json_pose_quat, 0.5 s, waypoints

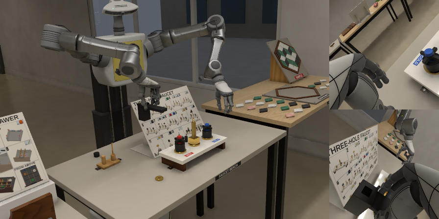R 582 -235 293, -1 0 -100, -4 100 0, 30, tips 15 28 134, 26 73 136, 6 73 135, -11 47 60. L 641 214 172, 0 0 -100, -97 26 0, 46, tips 14 -20 134, 26 -82 136, 7 -82 135, -11 -44 71. Base. Camera 1692 -1121 717, -72 63 -30, 67 74 -6
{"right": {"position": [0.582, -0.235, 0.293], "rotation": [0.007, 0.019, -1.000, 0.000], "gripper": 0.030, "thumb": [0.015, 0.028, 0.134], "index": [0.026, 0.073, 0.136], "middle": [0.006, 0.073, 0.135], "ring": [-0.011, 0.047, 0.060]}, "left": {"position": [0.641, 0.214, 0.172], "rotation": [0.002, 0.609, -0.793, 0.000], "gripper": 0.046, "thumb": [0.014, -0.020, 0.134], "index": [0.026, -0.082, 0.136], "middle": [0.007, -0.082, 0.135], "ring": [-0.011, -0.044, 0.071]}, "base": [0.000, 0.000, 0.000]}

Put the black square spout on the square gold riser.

{"right": {"position": [0.657, -0.132, 0.294], "rotation": [0.003, 0.018, -1.000, -0.002], "gripper": 0.015, "thumb": [0.019, 0.068, 0.117], "index": [0.023, 0.051, 0.128], "middle": [0.006, 0.053, 0.127]}, "left": {"position": [0.640, 0.214, 0.172], "gripper": 0.047, "thumb": [0.014, -0.019, 0.134], "middle": [0.006, -0.082, 0.135]}}
